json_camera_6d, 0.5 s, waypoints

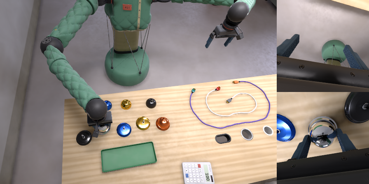R -189 175 882, -8 50 86, -98 12 -16, 63. L 452 -273 971, -8 50 86, -98 12 -16, 110. Camera 901, 8 -50 -86
{"right": {"position": [-0.189, 0.175, 0.882], "rotation": [0.182, 0.859, -0.479, -0.980, 0.121, -0.156], "gripper": 0.063}, "left": {"position": [0.452, -0.273, 0.971], "rotation": [0.180, 0.860, -0.477, -0.981, 0.118, -0.157], "gripper": 0.110}}

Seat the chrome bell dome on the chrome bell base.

{"right": {"position": [-0.189, 0.179, 0.888], "rotation": [0.182, 0.859, -0.479, -0.980, 0.121, -0.156], "gripper": 0.086}, "left": {"position": [0.452, -0.273, 0.971], "rotation": [0.180, 0.860, -0.477, -0.981, 0.118, -0.157], "gripper": 0.110}}
